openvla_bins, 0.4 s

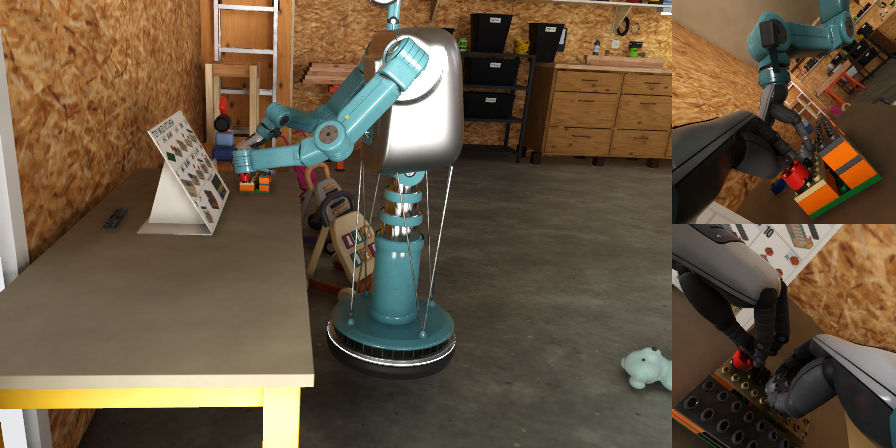R -305 -179 1968, -4 95 31, -100 -2 -7, 24, tips 15 28 124, 21 66 125, 4 67 125. L -300 -176 1910, -19 51 84, 11 86 -50, 0, tips 14 -50 121, 21 -53 126, 4 -52 125. Base. Camera 1223, 5 -95 -31

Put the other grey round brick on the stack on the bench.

129 123 126 128 128 128 23 128 127 129 128 128 128 128 128 128 128 128 128 128 128 128 0 128 128 128 128 128 128 128 128 128 128 128 128
